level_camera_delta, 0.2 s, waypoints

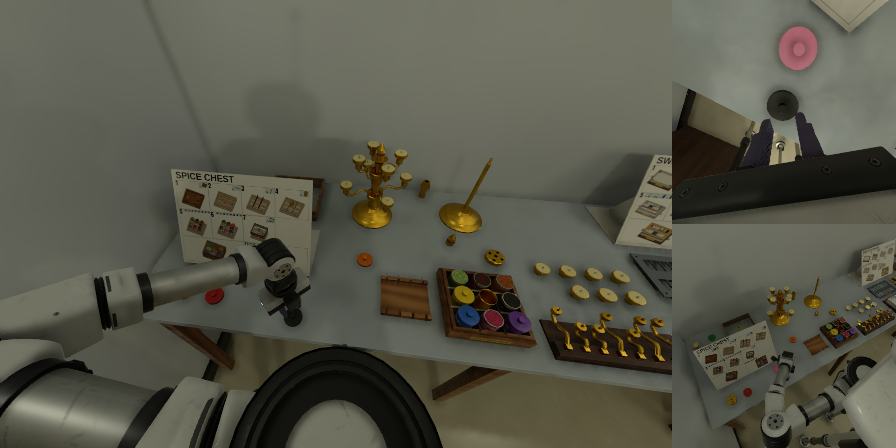R -118 628 270, 1 100 0, 79 -1 61, 30. Base. Head 0 48. Camera 696, 0 74 67, 100 0 0

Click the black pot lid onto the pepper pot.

R500503500500500500500 B500500500 E501501
